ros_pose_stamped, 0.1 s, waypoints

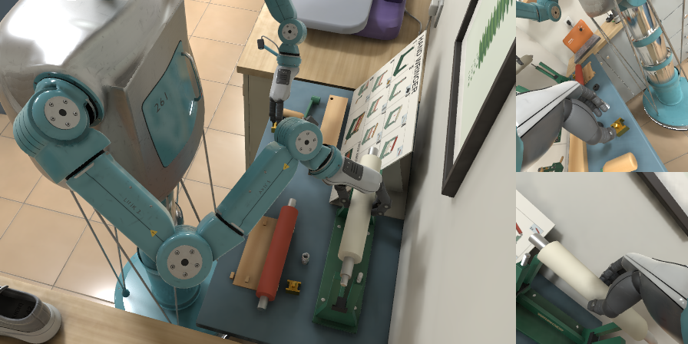R 538 -80 274, 17 1 -99, 99 2 17, 37, tips 14 21 124, 19 72 125, 3 72 125. L 271 295 71, 0 -3 -100, -10 99 -3, 35, tips 15 -22 124, 21 -71 125, 4 -72 125. Base. Camera 506 -688 1145, -17 57 -80, 96 29 0
right_pose: {position: {x: 0.5382, y: -0.0803, z: 0.2744}, orientation: {x: 0.698, y: 0.711, z: 0.061, w: 0.057}}
right_gripper: {position: 0.0367}
right_thumb: {thumb_x: 0.0143, thumb_y: 0.0206, thumb_z: 0.1243}
right_index: {index_x: 0.0188, index_y: 0.0722, index_z: 0.1249}
right_middle: {middle_x: 0.0034, middle_y: 0.0725, middle_z: 0.1249}
left_pose: {position: {x: 0.2709, y: 0.2952, z: 0.0706}, orientation: {x: -0.052, y: 0.999, z: -0.017, w: 0.001}}
left_gripper: {position: 0.0349}
left_thumb: {thumb_x: 0.0148, thumb_y: -0.0219, thumb_z: 0.1242}
left_index: {index_x: 0.0213, index_y: -0.0715, index_z: 0.1254}
left_middle: {middle_x: 0.0038, middle_y: -0.0721, middle_z: 0.1254}
base: {forward: 0.0000, left: 0.0000, turn_left: 0.000}

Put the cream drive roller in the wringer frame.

right_pose: {position: {x: 0.5445, y: -0.0787, z: 0.2697}, orientation: {x: 0.697, y: 0.711, z: 0.065, w: 0.060}}
right_gripper: {position: 0.0221}
right_thumb: {thumb_x: 0.0193, thumb_y: 0.0648, thumb_z: 0.1056}
right_index: {index_x: 0.0197, index_y: 0.0435, index_z: 0.1148}
right_middle: {middle_x: 0.0046, middle_y: 0.0572, middle_z: 0.1195}
left_pose: {position: {x: 0.2705, y: 0.2949, z: 0.0708}, orientation: {x: -0.052, y: 0.998, z: -0.016, w: 0.004}}
left_thumb: {thumb_x: 0.0149, thumb_y: -0.0216, thumb_z: 0.1242}
left_middle: {middle_x: 0.0038, middle_y: -0.0717, middle_z: 0.1248}
base: {forward: 0.0000, left: -0.0002, turn_left: 0.000}
